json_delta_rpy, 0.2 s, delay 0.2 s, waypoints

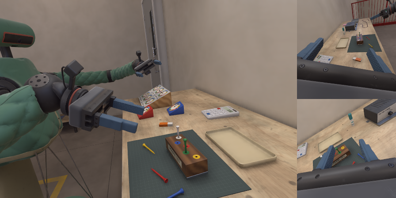R 590 -541 1039, 90 -26 -35, -33 -93 -14, 61. L 720 -3 1097, 20 -98 -7, -90 -16 -40, 110. Camera 585 -873 1163, 11 96 -25, 98 -15 -13

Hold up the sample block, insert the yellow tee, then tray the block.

{"right": {"position": {"x": 11.8, "y": 43.8, "z": -10.0}, "rotation": {"roll": 1.6, "pitch": 4.6, "yaw": -8.3}, "grip": 0.45}, "left": {"position": {"x": 0.0, "y": -0.1, "z": -0.3}, "rotation": {"roll": -0.1, "pitch": -0.1, "yaw": 0.0}}}
